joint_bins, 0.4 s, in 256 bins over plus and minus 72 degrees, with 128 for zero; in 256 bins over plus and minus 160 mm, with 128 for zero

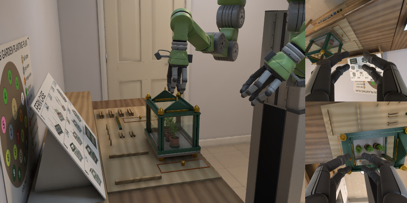R joints -27 14 82 21 121 144 -101, 547 28 283, 8 1 -100, -35 -94 -3, 26, tips 18 -21 146, 18 21 147, -18 21 147, -18 -21 147. L joints 41 -12 78 64 108 -153 -82, 501 354 324, 49 -41 -76, 64 77 0, 32, tips 19 24 146, 18 -24 146, -18 -24 146, -18 24 147. Torso joints 842. Base. Camera 1164 967 550, -46 -84 -27, -88 48 -1

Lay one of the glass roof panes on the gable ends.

149 88 149 158 137 127 135 53 128 128 128 128 128 128 128 128 128 128 128 128 128 129 127 127 128 128 127 64 128 128 128 128 128 128 128 128 128 128 128 128 128 128 128 128
